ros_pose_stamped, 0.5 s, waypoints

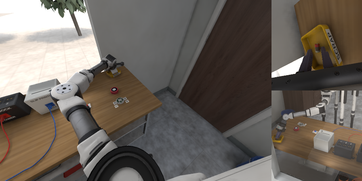R 1004 16 32, 63 1 -78, -74 -31 -60, 24. Base. Camera 250 -19 497, 69 -17 -70, -23 -97 0
pose: {position: {x: 1.0036, y: 0.0160, z: 0.0322}, orientation: {x: -0.764, y: 0.553, z: -0.266, w: 0.200}}
gripper: {position: 0.0240}
base: {forward: 0.0000, left: 0.0000, turn_left: 0.000}

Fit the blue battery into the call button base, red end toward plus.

pose: {position: {x: 0.9465, y: 0.0496, z: 0.0804}, orientation: {x: -0.774, y: 0.559, z: -0.238, w: 0.176}}
base: {forward: -0.0002, left: 0.0001, turn_left: 0.000}
